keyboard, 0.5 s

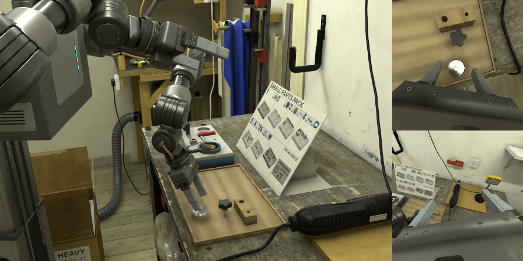R 14 188 843, 84 43 33, 48 -34 -81, 110. L -18 648 1060, 39 92 -9, -22 0 -97, 69. Camera 722, -2 38 93, 100 4 0

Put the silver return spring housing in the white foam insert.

L> f26 w1
